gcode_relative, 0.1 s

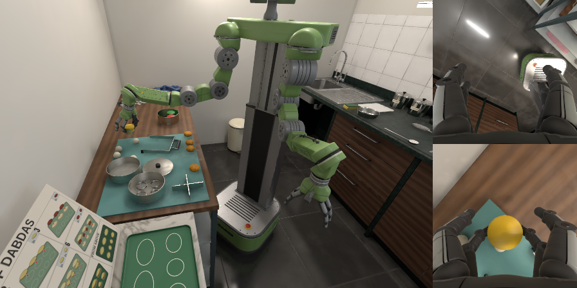R 500 -601 91, 7 -35 -93, -98 -19 0, 102, tips 18 -59 147, 18 59 147, -18 30 148, -18 -30 148. L 343 453 83, 0 0 -100, 0 -100 0, 126, tips 18 74 147, 18 -74 147, -18 -74 147, -18 74 147. Base. Camera 975 544 708, -63 -56 -54, -68 74 3

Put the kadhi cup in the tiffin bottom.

T1 G91 G1 X-23.0 Y-7.0 Z3.1 A-0.3 B0.2 C3.8 S102.1
